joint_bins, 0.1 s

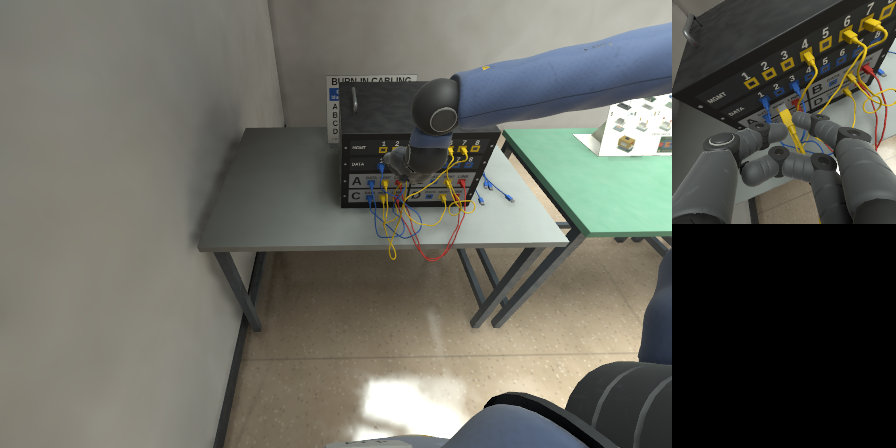R joints 114 55 -122 132 -73 -46 -62, 745 -367 1085, 71 -22 -67, -55 -76 -34, 0, tips 0 -7 169, 15 19 177, -15 -25 119. Torso joints 756. Base. Head -14 46. Camera 133 -27 1572, 67 -16 -72, -24 -97 0

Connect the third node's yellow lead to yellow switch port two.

123 130 133 123 131 128 120 0 128 128 128 128 128 128 128 128 128 128 128 128 128 128 128
